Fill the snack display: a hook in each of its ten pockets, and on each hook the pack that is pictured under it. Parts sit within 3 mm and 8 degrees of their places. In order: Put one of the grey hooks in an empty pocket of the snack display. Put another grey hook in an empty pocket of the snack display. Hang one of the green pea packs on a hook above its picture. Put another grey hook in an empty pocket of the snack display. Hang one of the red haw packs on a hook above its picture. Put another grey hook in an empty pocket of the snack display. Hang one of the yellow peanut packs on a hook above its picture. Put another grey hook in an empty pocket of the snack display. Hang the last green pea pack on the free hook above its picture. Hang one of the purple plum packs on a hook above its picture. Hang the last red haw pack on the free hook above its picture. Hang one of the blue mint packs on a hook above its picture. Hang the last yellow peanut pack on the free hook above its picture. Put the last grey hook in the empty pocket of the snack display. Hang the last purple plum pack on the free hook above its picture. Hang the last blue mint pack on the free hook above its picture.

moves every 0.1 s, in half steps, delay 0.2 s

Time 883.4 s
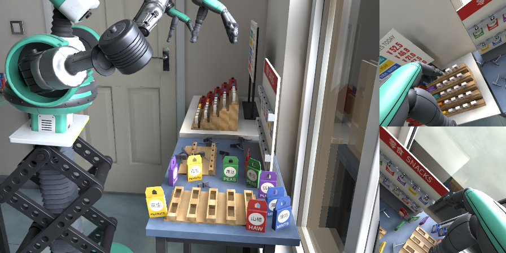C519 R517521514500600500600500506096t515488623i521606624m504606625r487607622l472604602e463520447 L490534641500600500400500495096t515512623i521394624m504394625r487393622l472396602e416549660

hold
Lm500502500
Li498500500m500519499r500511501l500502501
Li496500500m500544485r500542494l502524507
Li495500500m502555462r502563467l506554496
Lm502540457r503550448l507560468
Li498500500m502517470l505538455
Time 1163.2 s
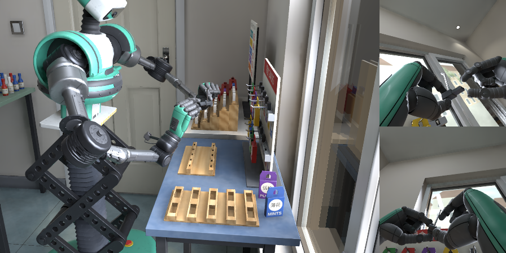C519 R508581543575476562490404475008t515530625i515563625m506544575r490540566l479539559e435583456 L519579551527517405505598519000t515463624i516441626m507455563r490457556l478458550e464573666

hold
hold
hold
hold
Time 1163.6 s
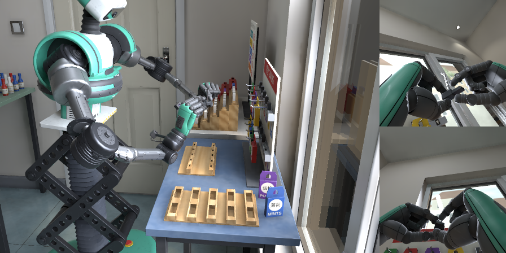C519 R511580546575476561490404475008t515530625i515563625m506544575r490540566l479539559e437584458 L519579551527517405505598519000t515463624i516441626m507455563r490457556l478458550e464573666

Rt500504500i500497500
Rt500506500i500495500
Rt500506500i501495500
Rt500506500i501494500
R500500500t500501500i501495500
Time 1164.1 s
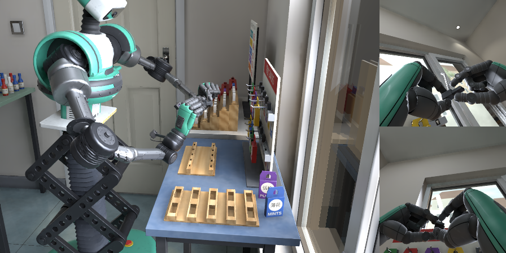C519 R511580546575476561490404475002t515534625i516560626m506544575r490540566l479539559e437584458 L519579551527517405505598519000t515463624i516441626m507455563r490457556l478458550e464573666

Ri501495500
Rt500503499i500497500
Rt500508498i500495498m500500499r500500499l500500499
Rt501510497i501494497m500500497r500500497l500500497
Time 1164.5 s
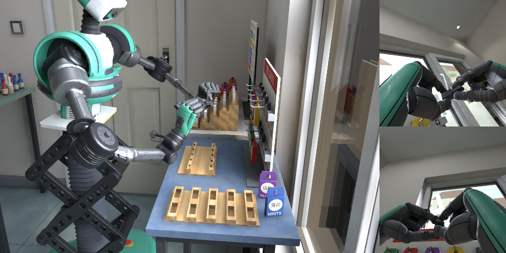C519 R511580546575476561490404475000t515536625i517554626m506544575r490540566l479539559e437584458 L519579551527517405505598519000t515463624i516441626m507455563r490457556l478458550e464573666

Ri501494497
Rt500509497i501492497m500500497r500500497
Rm500500497r500500497l500500498
Rm500500497r500500497l501501498 Lt501495498i501506498
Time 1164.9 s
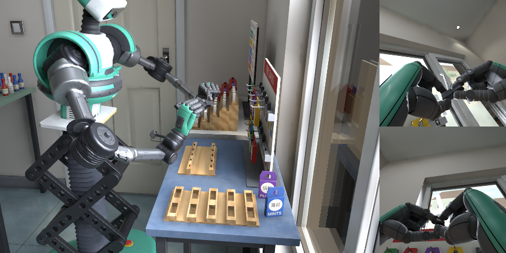C519 R511580546575476561490404475000t515538624i516554625m506544572r490540564l479539557e437584458 L519579551527517405505598519000t516463624i516441626m507455563r490457556l478458550e464573666

Rm500500497r500500497l501501498 Lt500499500i500501500
Rt501509497i502491497m500500497r500500497l500501498 Lt500501500i500499500
Rm500500497l500500498 Lt500501500i500498500
Rm500500497r500501498l500500498 Lt500502500i500498500
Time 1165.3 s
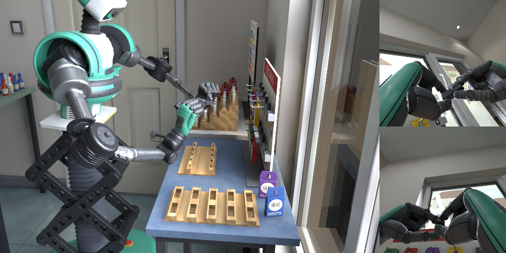C519 R511580546575476561490404475000t515539624i517554625m507544567r490540559l479541553e437584458 L519579551527517405505598519003t516465624i515439626m507455563r490457556l478458550e464573666

Rt500509497m500500497r500501498l500501498 Lt500503500i500498500
Ri501490496 Lt500505500i500496500m500501504r500502504l501502502
Li500497500r500501503l500502505
Rt501510497m500501499r499501499 Li500499500m500501508r500502507l500501504
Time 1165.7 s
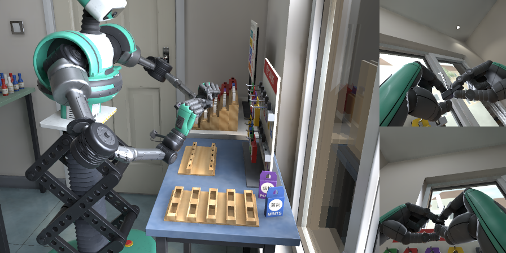C519 R511580546575476561490404475000t515539624i517554625m507544564r490541557l478541551e437584458 L519579551527517405505598519007t516467624i516437626m507456563r490457556l478459551e464573666

Rt502510497 Lt500502500m500500505r500501504l500501506
Rr500502499 L496496509502500501500r500500504
Rt502511497 L493494529505500503500m500500502r500500502l501500504
R500502500493498498500 L489490546517496510500m500501503r500500502
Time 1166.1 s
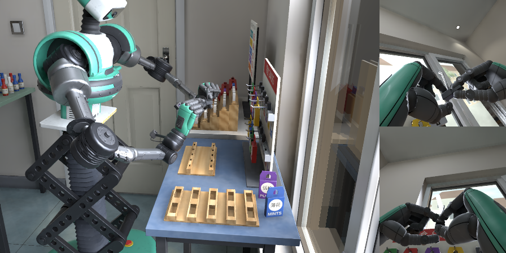C519 R511580546575476561490404475000t515539624i517554625m507545563r490542556l478542551e437584458 L519579552527518405505598520010t515470624i516435626m507457570r490459563l478461558e464572667

R504508499479496491500 L488490552534492520500m499500502
R506512499465492484500 L495498545548490527500m499500502r500501501
R510516498456490480500 L501512531553490530500m500499502r500501501
R510516498452490479500 L509522510550490529500
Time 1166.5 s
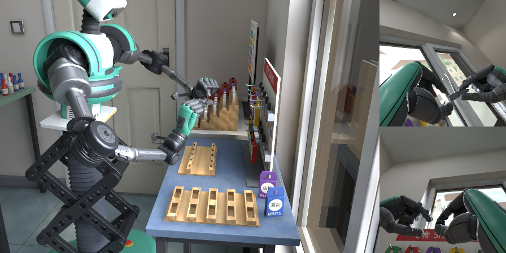C519 R512582546572480566485402487000t515539625i516554625m507545563r490543556l478542551e438581456 L517578561527540412492592539010t515471624i516435626m506457573r490459565l479461560e457561677

R510516498449488478500 L513526493543492524500r500500501
R508514500449488478500e518448479 L511520485529494518500
R508514500449488478500e524438482 L506508490515496509500
R508512500449488478500e529430485
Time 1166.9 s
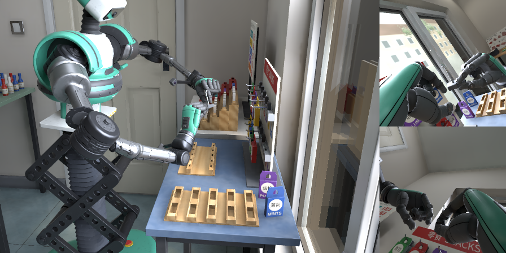C519 R513586546565494576470406518000t515539625i516554625m507545563r490543556l478542551e441572452 L518584561522567429474574562010t515471624i516436626m507456574r490460566l479461560e459551678

R508512500449488478500e530426488
R507514502452490479500e527428491
R508514500456490482500e524442498
R506512499468492487500e516458500
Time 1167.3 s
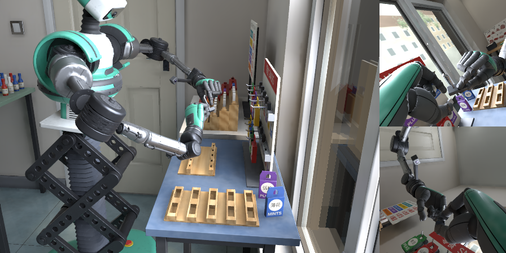C519 R515589546560512579455424546000t515539625i516554625m507545563r490543556l478542551e446558449 L518584561521569431473572564010t515471624i516436626m507456575r490460566l479461560e460550678

Re508478500
hold
R499498502500500500500
hold
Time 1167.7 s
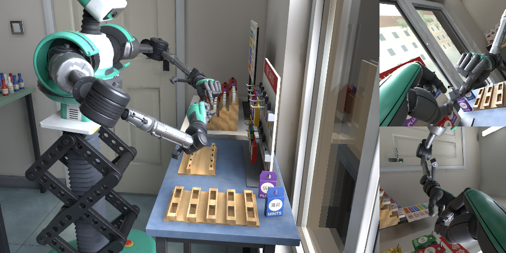C519 R515591546558520579449433554000t515539625i516554625m507545563r490543556l478542551e449553449 L518584561521569431473572564010t515471624i516436626m507456575r490460566l479461560e460550678

Lt499502500i499498499
Lt499505500i499495499
Lt500505500
hold
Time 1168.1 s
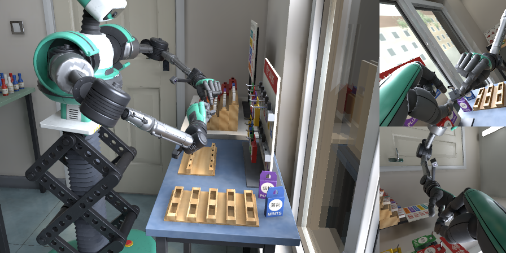C519 R516591546558520579449433554000t515539625i516554625m507545563r490543556l478542551e449553449 L518584561521569431473572564013t515473624i515434625m507456575r490460566l479461560e460550678

L500500498
L501504489495502497500
L504508483490502494500
L506510476488502495500
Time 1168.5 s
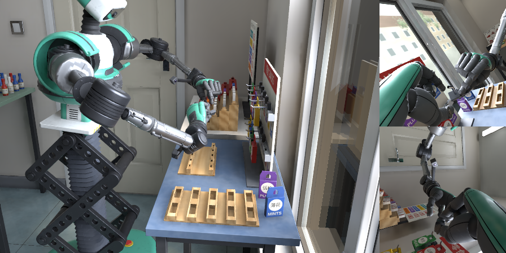C519 R515591546558520579449433554000t515539625i516554625m507545563r490543556l478542551e449553449 L519584560522568430474573563018t515476624i515431625m507456575r490460566l479461560e460551678

R500500500 L506510474486502495500
L509516471491500496500
L509522469
L507516478
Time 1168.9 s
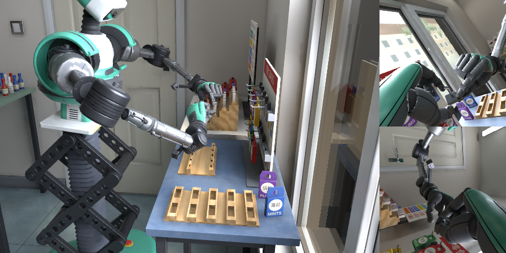C519 R516591546558520579449433554000t515539625i516554625m507545563r490543556l478542551e449553449 L520587555523562425477579557018t515476624i515431625m507456575r490460566l479461560e462559674

hold
hold
L498498500
hold
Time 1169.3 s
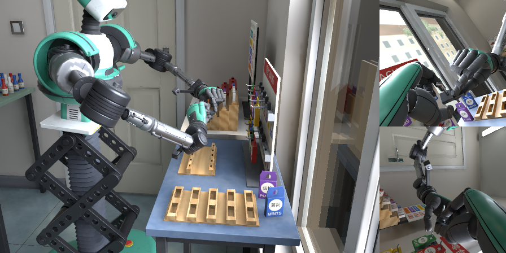C519 R516591546558520579449433554000t515539625i516554625m507545563r490543556l478542551e449553449 L521589553523562425477579557018t515476624i515431625m507456575r490460566l479461560e464562672

Lt500494500i500504500
Lt500488500i501510500
Li501510500
Lt500498500i500501500
Lt501495498i501503498m500500498r500500498l500500499
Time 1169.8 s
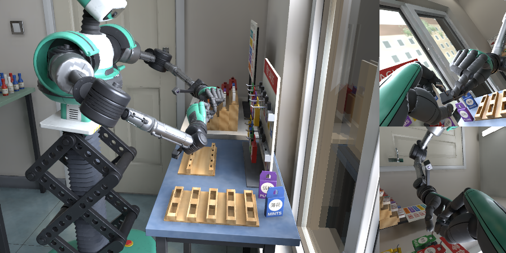C519 R516591546558520579449433554000t515539625i516554625m507545563r490543556l478542551e449553449 L521589552523562425477579557008t515469625i515437625m507456575r490460566l479461560e464562672

Lt501490496i501509496m500500497r500500497l500500497
Lt501488495i501511496m500500497
Lt501487496i502512497m500500497r500500497l501500497
Li502511497m500500497r500500497
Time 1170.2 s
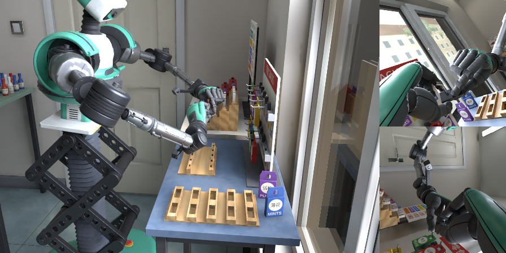C519 R515591546558519579449433554000t515539624i516554625m507545563r490543556l478542551e449553449 L521589553523562425477579557007t515468624i515438624m507456572r490460564l479461558e464562672

Lm500500497l501499498
Lm500500497r500500497l500500498
hold
Lm500500497r500499497l500500498
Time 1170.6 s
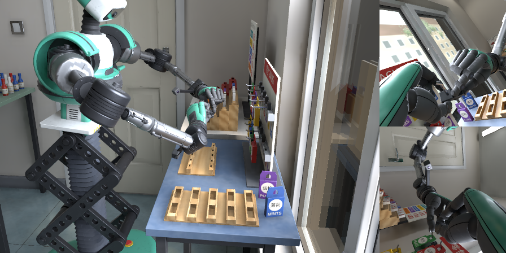C519 R515591546558519579449433554000t515539624i516554625m507545563r490543556l478542551e449553449 L521589552523562425477579557006t515468624i516438625m507456569r490460561l479460555e464562672

Rt502508498i501493498
Rt501503499i501497499 Lm500500497r500499498l500499498
Rt500499500i500501500
Rt500498500 Lm500499498r499499499
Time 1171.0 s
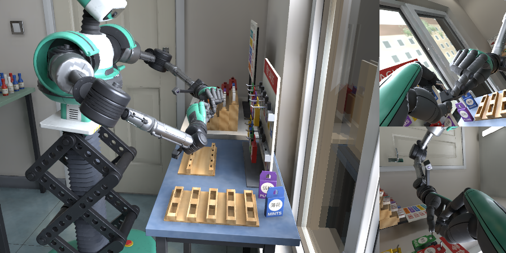C519 R515591546558519579449433554000t515539625i516555626m507545563r490543556l478542551e449553449 L521589552523562425477579557006t515468624i516438625m507456566r490459558l479460553e464562672

Rt500498500i499502500
Rt500498500i499502500 Lr500499499l500499499
Rt500494500i499506500m500500502r500499501l500499501
Rt500493500i499508500m500501504r500497503l500499504
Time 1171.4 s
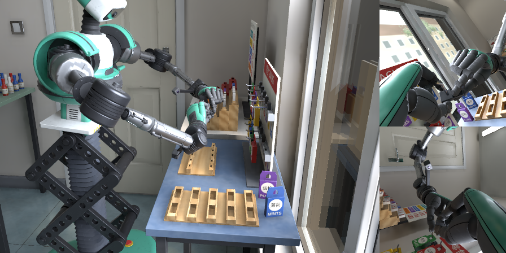C519 R515591546558520579449433554000t514537625i516557626m507545563r490543556l478542551e449553449 L521589552523562425477579557007t515468624i516438625m507455563r490458556l478459551e464562672

Ri500505500m500499506r500498506l500499503
Rt501498500i500502500m500499503r500499504l501499506
Rm500498505r500500503
Rr500500502
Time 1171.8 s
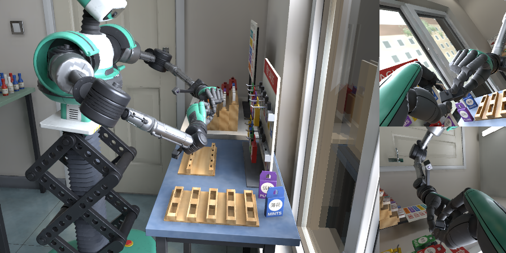C519 R516591546558520579449433554009t514530625i516563626m507545568r490540560l478540554e449553449 L521589552523562425477579557007t515468624i516438625m507455563r490458556l478458551e464562672

R497500497m499500505r500500502l500500502
R488496484m500500502r500500502e489486490
R478488470501504504500m500500502r500500502l500499501e476472479 L500500498501500498500
R474470453503514512500m500500501r500500502 L502500483506498490500
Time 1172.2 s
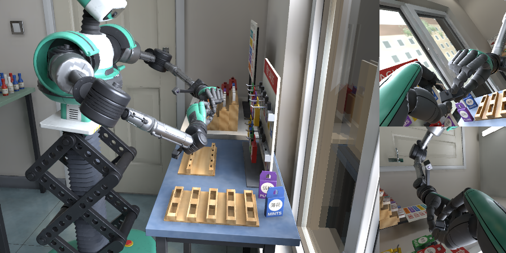C519 R515591546558520579449433554008t515530625i516563626m506543573r491540563l479540559e448552448 L521589553523562425477579557007t515468624i516438625m507455563r490458556l478458551e464562672

R476454444505526521500 L506502466512496483500
R490436441507534527500 L512504448520494470500
R506428447508538531500 L518506438524492463500t502488497r499499500
R526430456508540533500 L524508438527492458500
